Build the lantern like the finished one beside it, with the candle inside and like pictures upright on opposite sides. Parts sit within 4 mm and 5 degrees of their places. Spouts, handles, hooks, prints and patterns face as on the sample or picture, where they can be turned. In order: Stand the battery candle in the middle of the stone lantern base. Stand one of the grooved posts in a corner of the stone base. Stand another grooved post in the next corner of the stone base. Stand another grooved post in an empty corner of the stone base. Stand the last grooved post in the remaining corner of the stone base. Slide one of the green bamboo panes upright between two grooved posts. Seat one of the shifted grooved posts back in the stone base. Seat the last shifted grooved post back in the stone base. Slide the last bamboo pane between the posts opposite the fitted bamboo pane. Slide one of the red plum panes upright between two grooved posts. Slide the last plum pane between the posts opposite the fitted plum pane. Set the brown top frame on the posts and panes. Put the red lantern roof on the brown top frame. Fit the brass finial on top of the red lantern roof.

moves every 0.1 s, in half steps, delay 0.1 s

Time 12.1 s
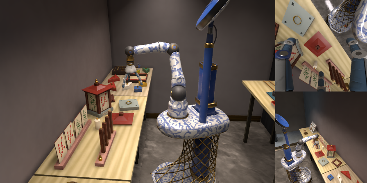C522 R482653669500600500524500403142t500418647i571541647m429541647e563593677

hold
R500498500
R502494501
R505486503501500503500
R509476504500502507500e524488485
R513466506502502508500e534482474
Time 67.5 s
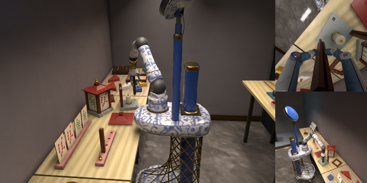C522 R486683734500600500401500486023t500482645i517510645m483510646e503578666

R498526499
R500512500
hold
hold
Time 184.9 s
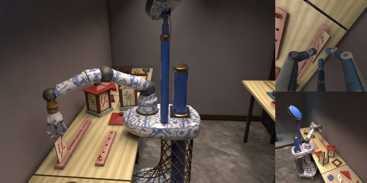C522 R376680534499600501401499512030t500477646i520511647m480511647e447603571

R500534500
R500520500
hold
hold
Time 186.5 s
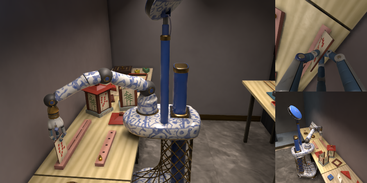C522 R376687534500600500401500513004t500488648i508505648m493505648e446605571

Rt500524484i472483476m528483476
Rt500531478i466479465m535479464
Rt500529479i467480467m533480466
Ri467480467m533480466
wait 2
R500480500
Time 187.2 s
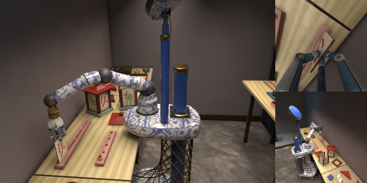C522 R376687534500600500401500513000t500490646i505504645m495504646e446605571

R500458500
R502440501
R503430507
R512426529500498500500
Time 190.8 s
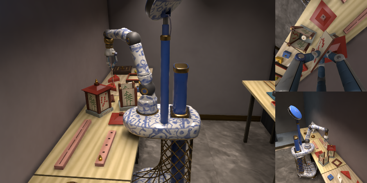C522 R444624692501600499400501490000t500490646i505504645m495504646e489562625

R538502592500496500500
R532524579
R525540560503498499500
R514544533503498499500
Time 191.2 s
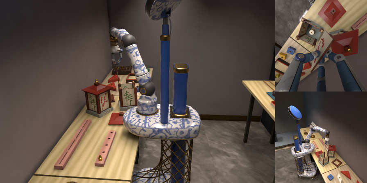C522 R452625711501600498401501488000t500490646i505504645m495504646e481568636

R505540511
R500526500
R500510500
R500504500
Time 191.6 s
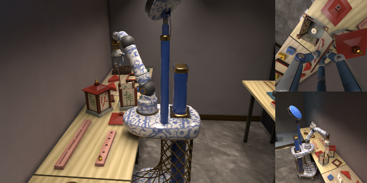C522 R454633716501600499401501487000t500490646i505504645m495504646e480569639

hold
hold
hold
hold
R501508498501500503500
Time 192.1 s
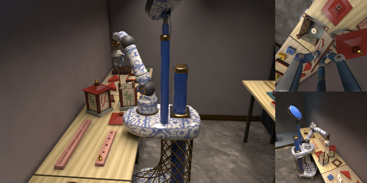C522 R454634716501600500401501487000t500490646i505504645m495504646e480569639

R499516497499502504500
R501518498
R500518500
R501514498
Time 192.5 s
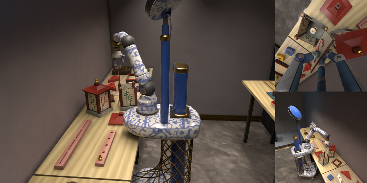C522 R454636715499600499401499488000t500490646i505504645m495504646e480569639

R500506500
hold
R500500500
hold
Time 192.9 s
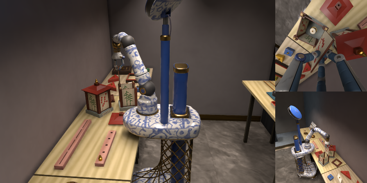C522 R454638715499600499401499488000t500490646i505504645m495504646e480569639

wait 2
R500504500
R500506500
R500508500
R500508500
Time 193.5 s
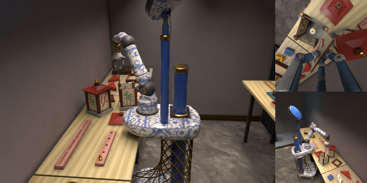C522 R454639715499600499401499488000t500490646i505504645m495504646e480569639

hold
R500502500
hold
hold
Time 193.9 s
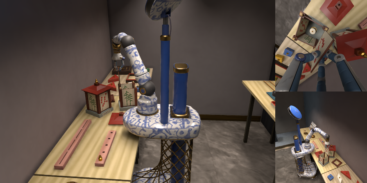C522 R454640715499600499401499488000t500490646i505504645m495504646e480569639

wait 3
R500510500
R500524500
R500536500
R503546499
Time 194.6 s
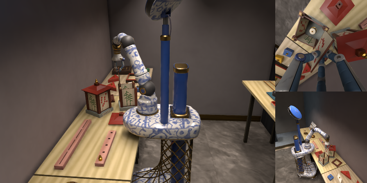C522 R454643715499600499401499488000t500490646i505504645m495504646e479569639

R501560498
R500570500
R500576500
R503576499
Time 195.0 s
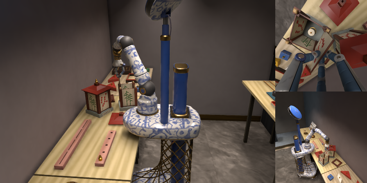C522 R454656715499600499401499488000t500490646i505504645m495504646e477571641

R501576498501498503500
R500574500e479518517
R503564499500500500500
R501552498
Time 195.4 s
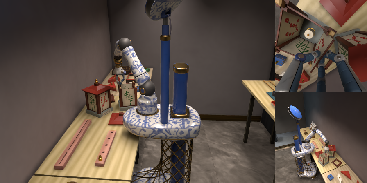C522 R454672715498600499401498487000t500490646i505504645m495504646e473575645

R501536498
R500524500
R500512500
hold
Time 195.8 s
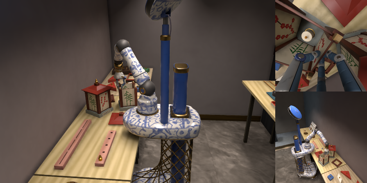C522 R454681715499600499401499487000t500490646i505504645m495504646e471578647

hold
R500500500
Rt500522486i474484477m526483476
Rt500508496i490494494m510494494
Rt500499500i501500500m499500500
Rt500499500i501500500m499500500
Rt500499499i501501499m499501499
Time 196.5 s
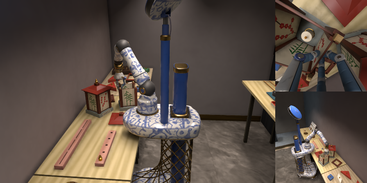C522 R454682715499600499401499487003t500488646i507505646m494505646e471578647

Rt500499499i501501499m499501499
Rt500495500i506503500m494503500
Rt500491500i508503500m491503500
Rt500493501i507503501m492503501
Rt500498501i505502501
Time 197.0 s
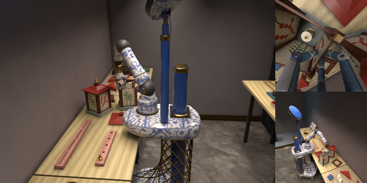C522 R455682715499600499401499487017t500481646i513508646m487508646e471578648

hold
hold
Rm499500500
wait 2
R500480500
R500458500
